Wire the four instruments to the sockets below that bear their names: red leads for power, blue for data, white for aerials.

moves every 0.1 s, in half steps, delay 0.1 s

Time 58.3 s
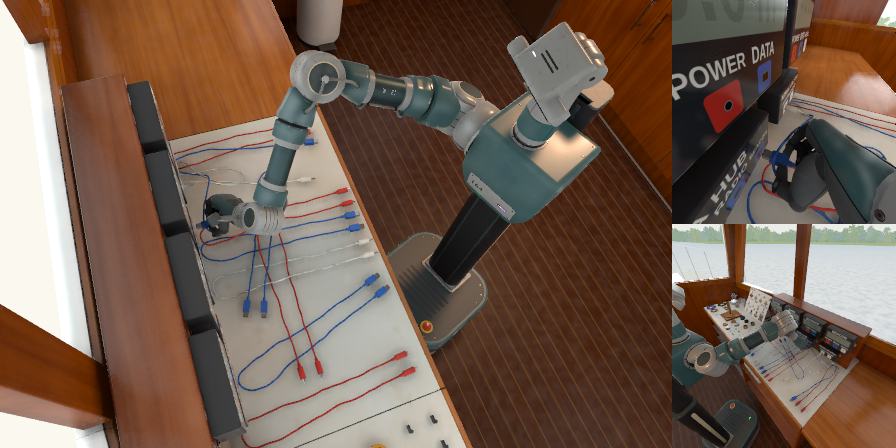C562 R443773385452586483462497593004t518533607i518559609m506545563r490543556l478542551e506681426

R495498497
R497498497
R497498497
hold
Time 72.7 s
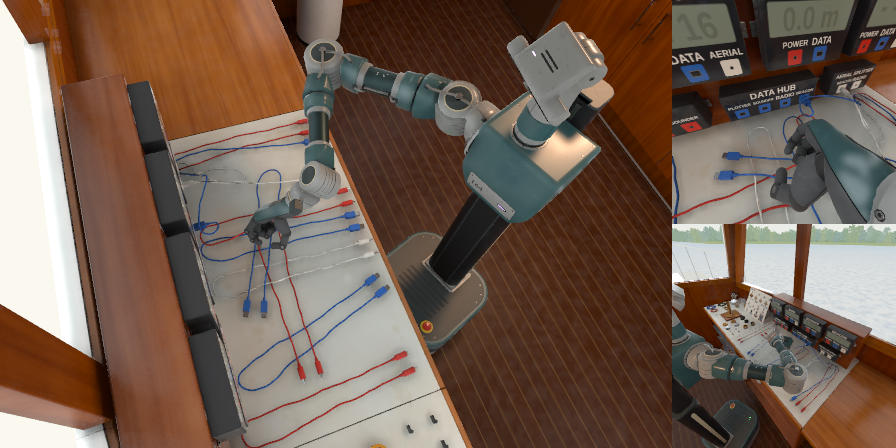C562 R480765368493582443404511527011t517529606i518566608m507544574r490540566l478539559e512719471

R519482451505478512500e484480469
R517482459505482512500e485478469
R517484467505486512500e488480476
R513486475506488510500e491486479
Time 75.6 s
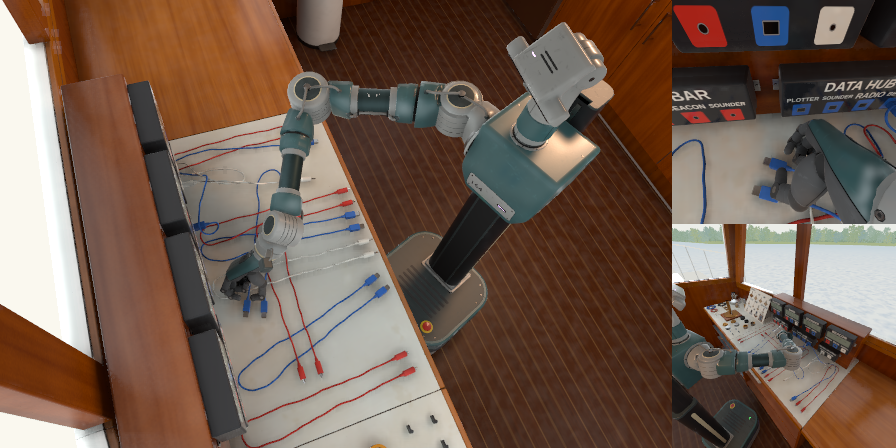C562 R468782341512583446402519507011t517529606i518566608m507544574r490540566l478539559e504719444

R502522501500500500500
R500518500
R491510502501500504500
R481506503501500511500
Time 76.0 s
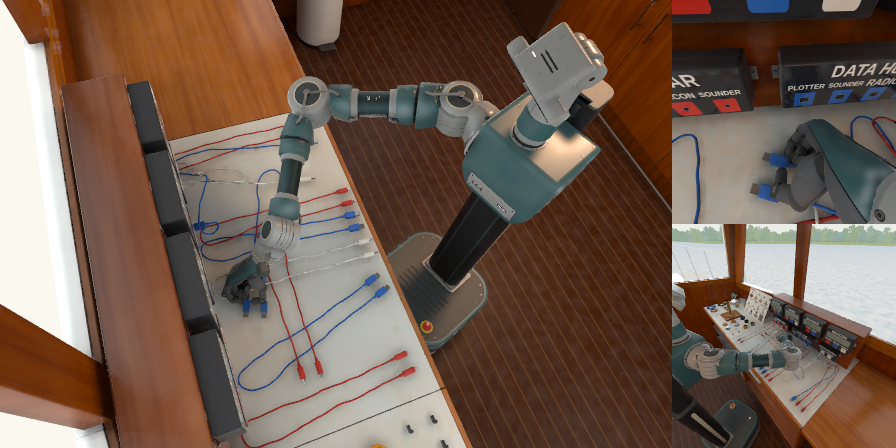C562 R468787341514583446402521507011t517529606i518566608m507544574r490540566l478539559e504722443

R477506502502500530500
R481508501503500544500
R494508500501500533500e502512494
R501502498500500516500
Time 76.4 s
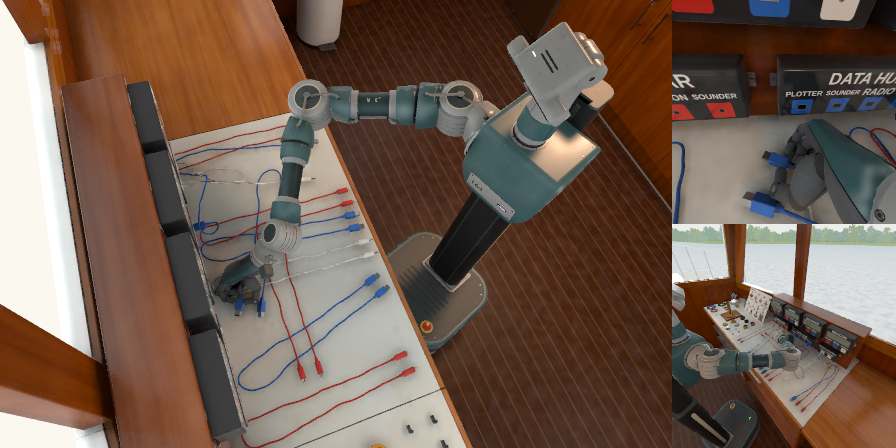C562 R463789342499585448400503507011t518529606i518566608m507544574r490540566l478539559e504724443

hold
hold
Rt499499501
R502500501500502500500t499501501i500498500
R502500501500506500500t500504501i501495500
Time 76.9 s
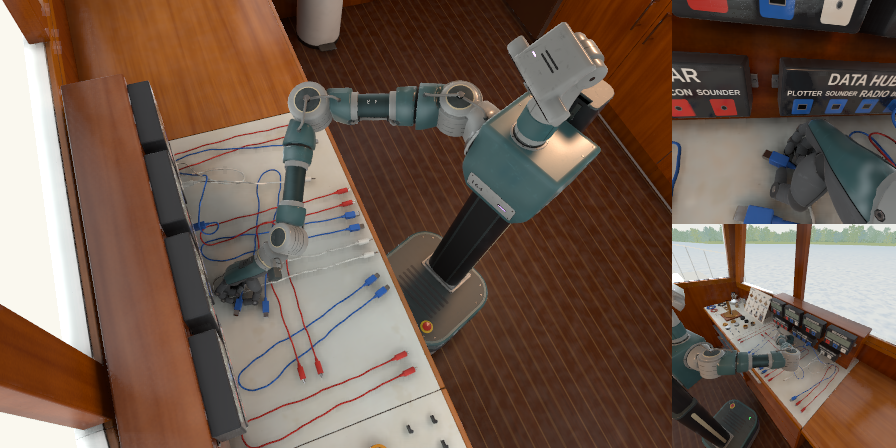C562 R462789342493585448400496507011t518529606i518566608m507544574r490540566l478539559e504724442

R502500499500510500500
R502502499500508500500t500504500i501495500
R502502499500506500500i500495500
Rt500499499i500498499
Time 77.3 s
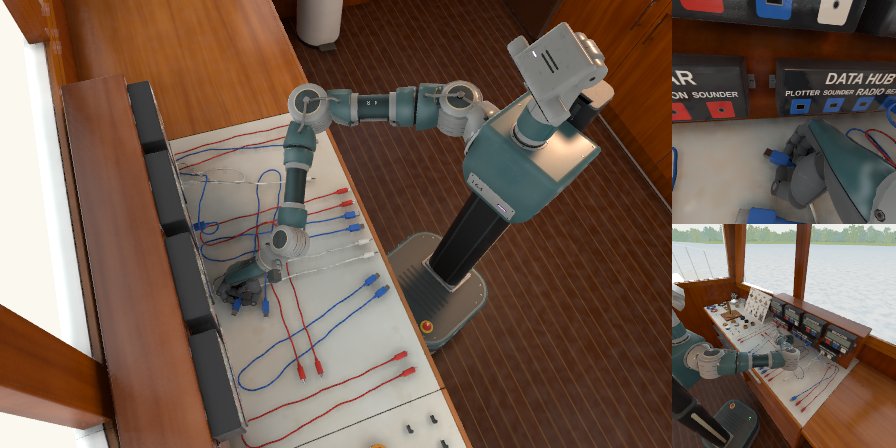C562 R462789342491585448401497512006t518532607i518561608m507544574r490540566l478539559e504724441

R502500501t500505498i501494497m500500498r500500498l501501499
Rt500510496i502490495m500500497r500500497l501501497
R504494501t500511496i502489495m500500497
R502486501t500511495m500500497r500500497
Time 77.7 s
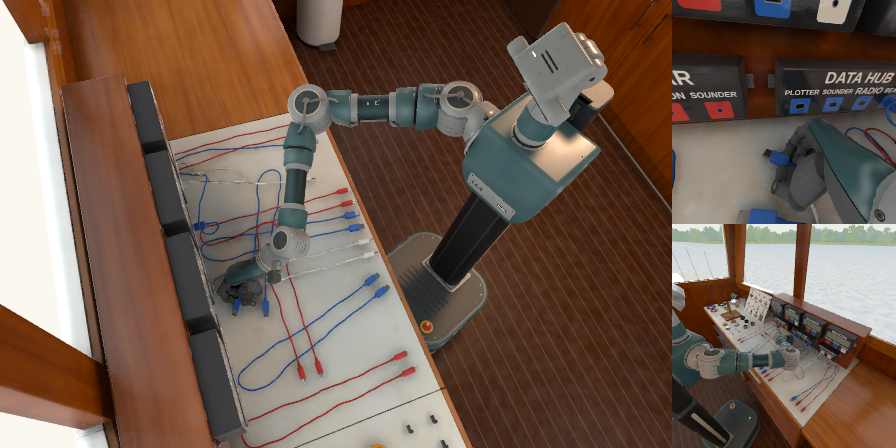C562 R462789342490585448401497513004t518532606i519559608m507544573r490541565l479540558e504725441

R504478499t500509496i501490495m500500497r500500497l500500498
R512466507t500506497i500493496m500500497l500500498
R521456520499502502500t501504498i501494497m500500497r500500497l500501498
R532432544499508502500m500500497r500500497l500501498
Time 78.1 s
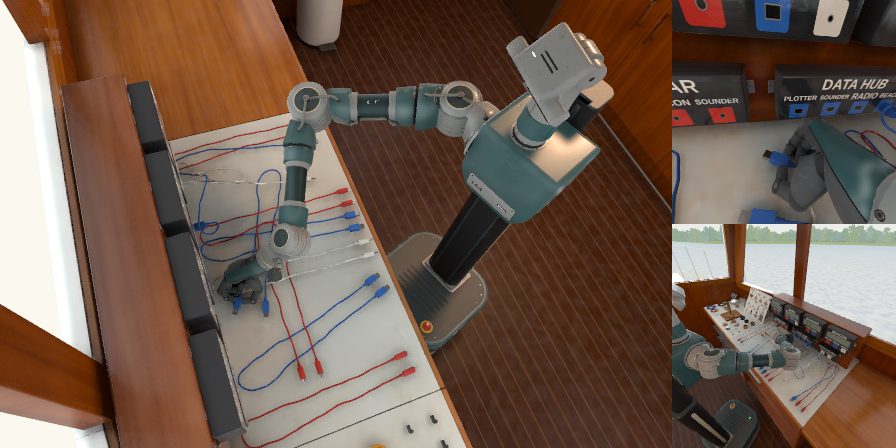C562 R463785342490585448401497513004t518533607i518559608m507544569r490540561l479540555e504723442

R540410567500516500500t500505498m500500497l500501498
R533400585500532500500m500500497r500501497l500501498
R522402595500548500500t500506497i501493496m500500497l500501498
R505412597501562498500t500508496i501492495m500501498
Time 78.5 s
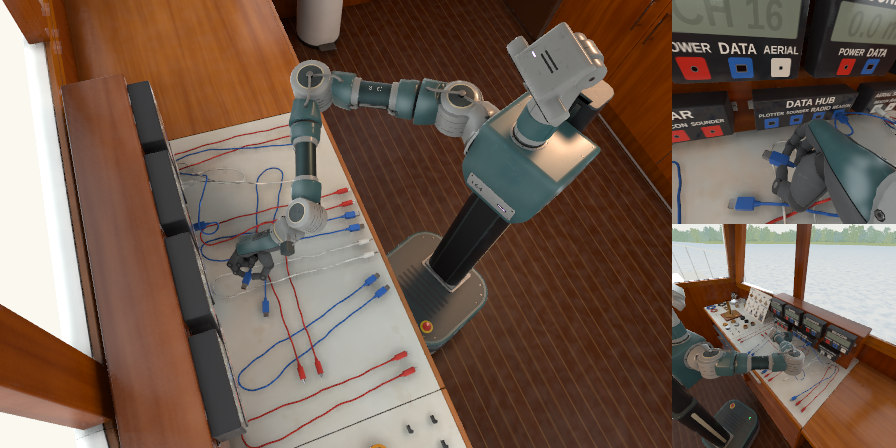C562 R469769355483584449403496526004t518533607i519559608m507544565r491541558l479541553e505717454

R491420595501570498500t501509496i502491495r499501499
R475430595501576498500t501510495i502490494m500501499e499474504
R461436593499578498500t501511495i502489494r499501499e497474495
R440446585499574496500r500501499
